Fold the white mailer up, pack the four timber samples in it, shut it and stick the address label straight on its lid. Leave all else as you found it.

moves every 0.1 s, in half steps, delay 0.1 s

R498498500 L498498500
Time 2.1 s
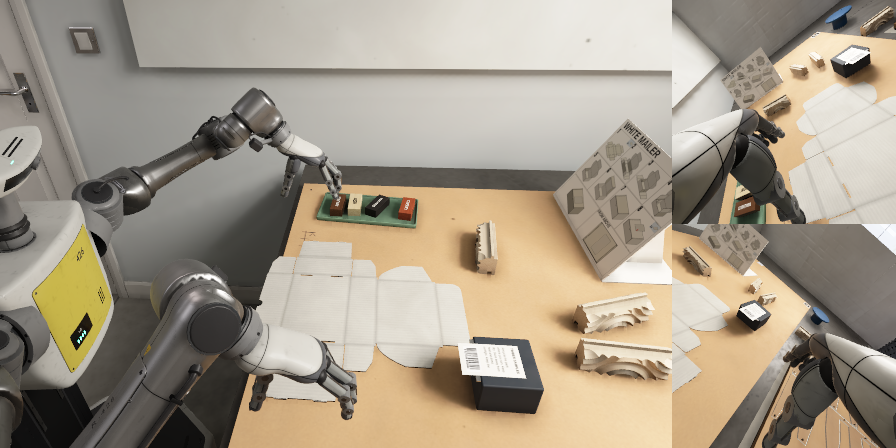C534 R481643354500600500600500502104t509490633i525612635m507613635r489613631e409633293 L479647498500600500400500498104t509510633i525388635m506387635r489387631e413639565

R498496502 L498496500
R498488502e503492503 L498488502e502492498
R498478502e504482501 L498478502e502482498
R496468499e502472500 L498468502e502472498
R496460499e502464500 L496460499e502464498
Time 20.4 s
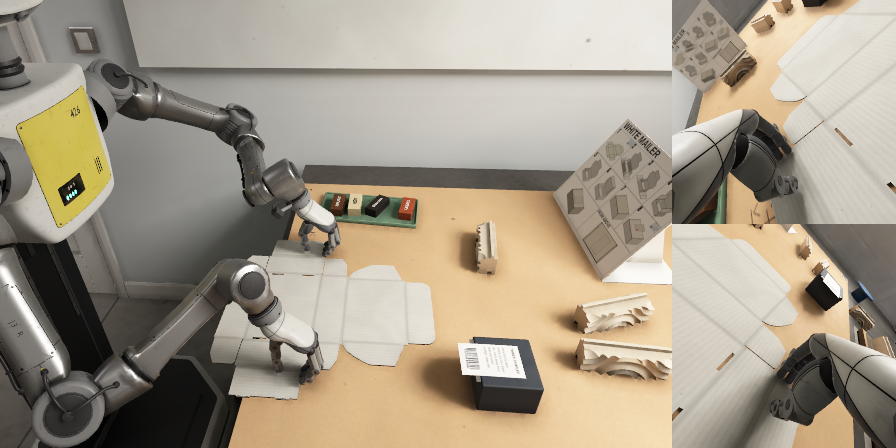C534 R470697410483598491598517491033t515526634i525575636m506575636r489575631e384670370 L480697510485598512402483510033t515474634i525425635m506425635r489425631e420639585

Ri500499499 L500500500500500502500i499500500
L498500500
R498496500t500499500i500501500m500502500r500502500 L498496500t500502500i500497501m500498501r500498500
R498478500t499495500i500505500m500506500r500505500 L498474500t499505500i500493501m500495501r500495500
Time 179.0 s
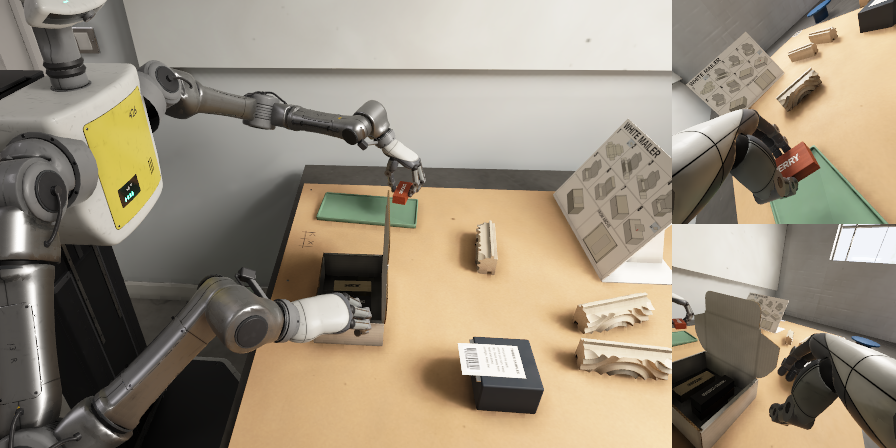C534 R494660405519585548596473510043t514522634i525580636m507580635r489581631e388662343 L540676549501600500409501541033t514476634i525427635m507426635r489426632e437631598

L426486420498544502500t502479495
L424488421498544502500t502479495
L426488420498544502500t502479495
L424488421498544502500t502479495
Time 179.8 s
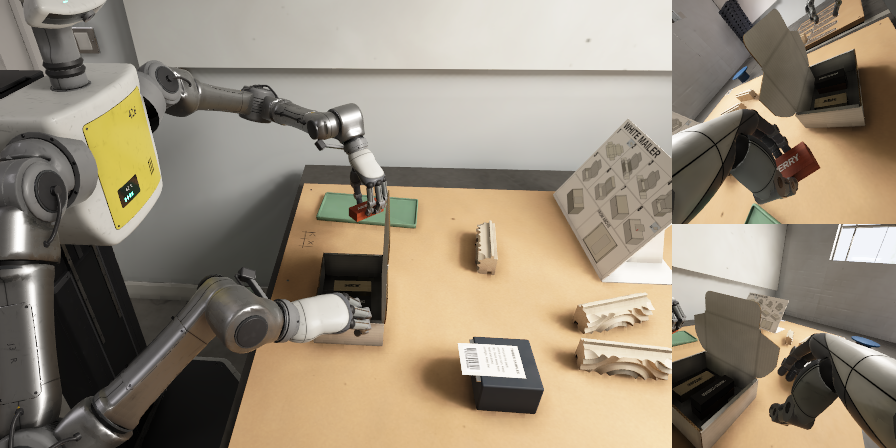C534 R494660405519585548596473510043t514522634i525580636m507580635r489581631e388662343 L510671517501600501450500587033t514476634i525427635m507426635r489426632e437629599

L461494401498542502500t502479495
L476496396498540502500t502479495
L488500391500536502500t502479495
L494500392500534500500t502479495
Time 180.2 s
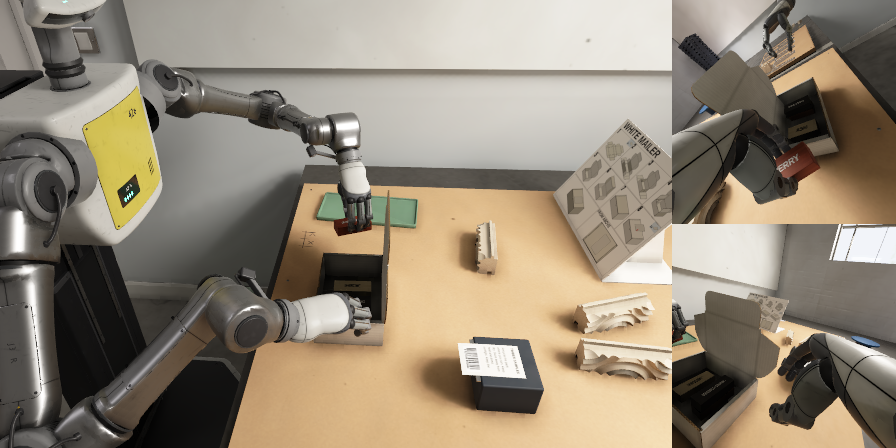C534 R494660405519585548596473510043t514522634i525580636m507580635r489581631e388662343 L503671496500600500478500598033t514476634i525427635m507426635r489426632e449632588

L494502394498534500500t502479495
L495504396498534500500t502479495
L494520414498528500500t502479495
L497546446500518500500t502479495
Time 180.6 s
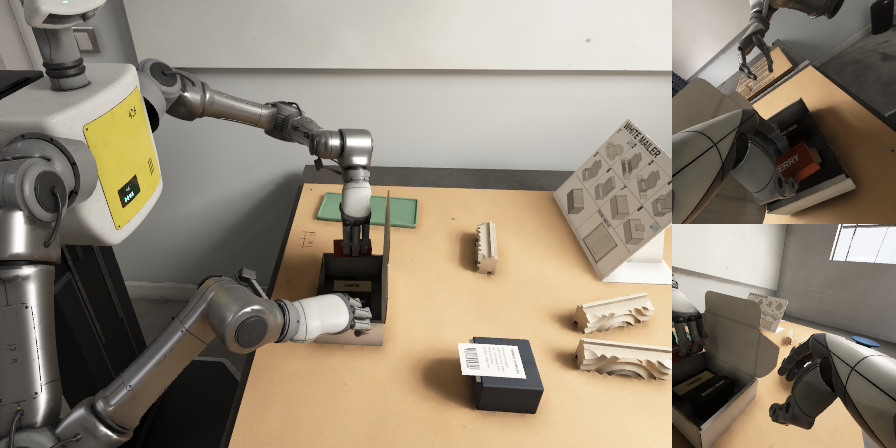C534 R494660404519585548596473510043t514522634i525580636m507580635r489581631e388662343 L502672474500600500502500600033t514476634i525427635m507426635r489426632e461634571

L498562476t502479495
L497560494498502498500t502479495
L498548502
L496538502
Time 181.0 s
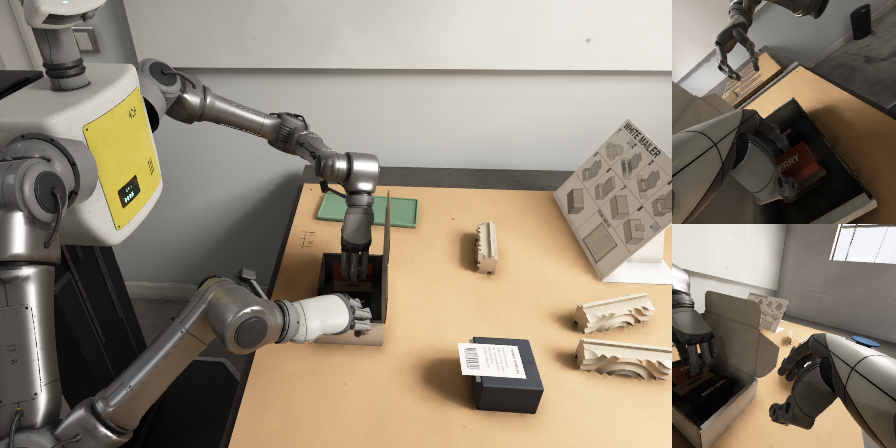C534 R494660404519585548596473510043t514522634i525580636m507580635r489581631e388662343 L502684469500600500508500600033t514476634i525427635m507426635r489426632e460640567

L498524502
hold
hold
hold
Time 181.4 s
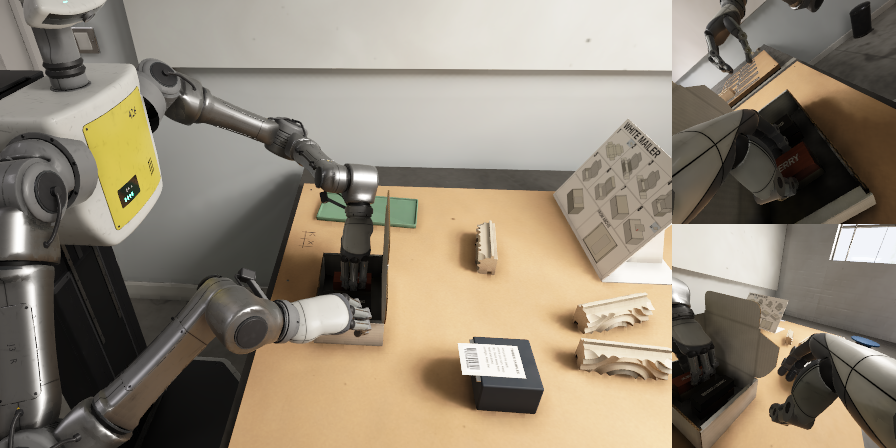C534 R494660404519585548596473510043t514522634i525580636m507580635r489581631e388662343 L502689469500600500508500600033t514476634i525427635m507426635r489426632e459642566

hold
hold
L498498502
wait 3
Lt501489498i499506499m500502500r500502499
Lt500501500i500501500m500501500r500501500
Li500499500m500499500r500499500
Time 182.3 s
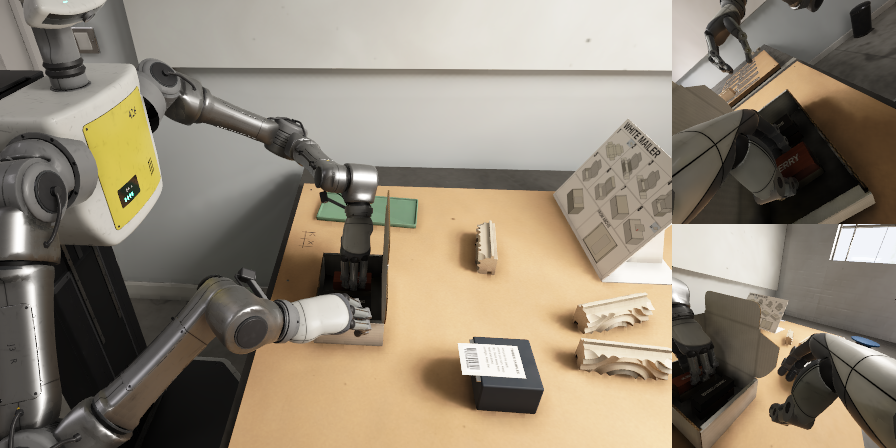C534 R494660404519585548596473510043t514522634i525580636m507580635r489581631e388662343 L502689469500600500508500600034t514476634i525427636m507426635r489426631e459642566

Lr500499500
Lt500499500i500499500m500498500r500498500
Lt500501500i500499500
Lt499504500i500494500m500495500r500495500
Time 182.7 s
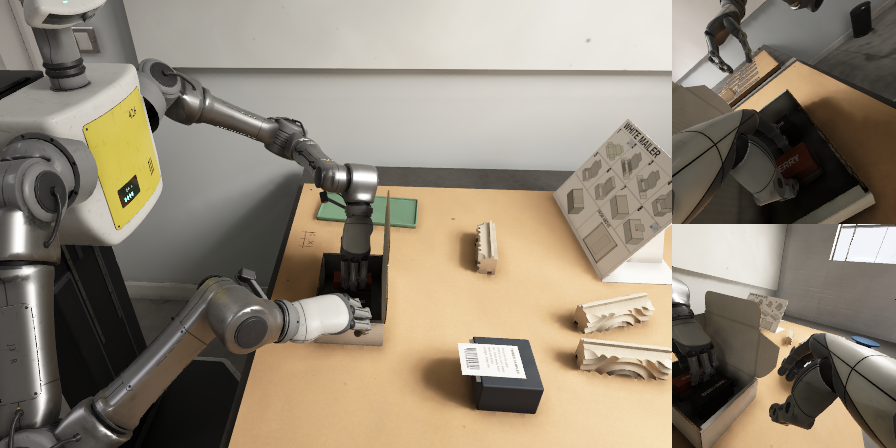C534 R494660404519585548596473510043t514522634i525580636m507580635r489581631e388662343 L502689469500600500508500600037t514478634i525425636m507424635r489424632e459642566

Lt499507500i500490500m500492500r500491500
Lt499505500i500492500
Lt500501500
hold
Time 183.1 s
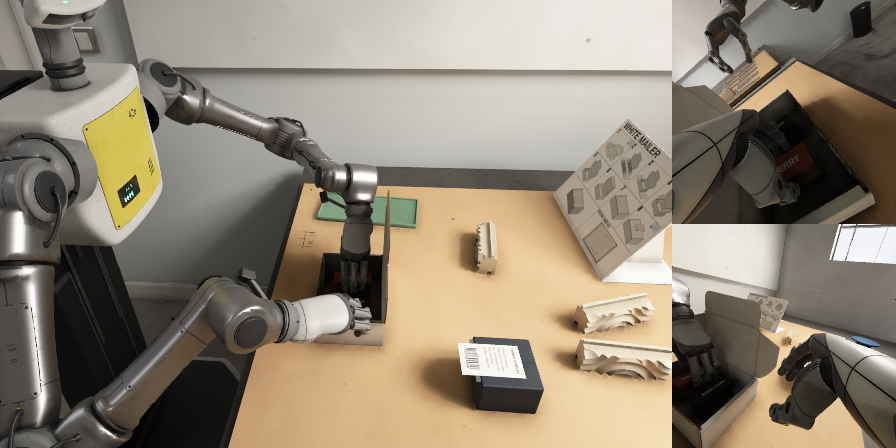C534 R494660404519585548596473510043t514522634i525580636m507580635r489581631e388662343 L502689469500600500508500600052t513484634i525416636m507416635r489416632e459642566

hold
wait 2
L498488502
L498468502
L498442500500496498500
